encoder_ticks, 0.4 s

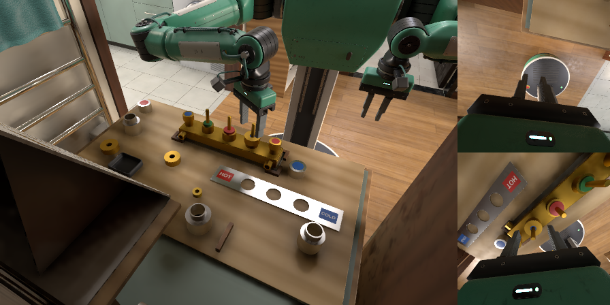R joints 78 42 -72 114 85 -102 112, 522 -167 114, 1 2 -100, -67 -74 -2, 59. L joints 99 43 -95 136 -85 86 -97, 380 141 118, 0 0 -100, -16 -99 0, 26. Torso joints 544. Camera 1076 -76 560, -69 -19 -70, -27 96 1
2932,2525,1232,3344,3020,890,3323,59,3179,2542,964,3598,1084,3027,943,26,544

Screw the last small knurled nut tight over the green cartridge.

2989,2599,1224,3291,3068,888,2759,59,3178,2541,963,3598,1082,3026,943,26,545
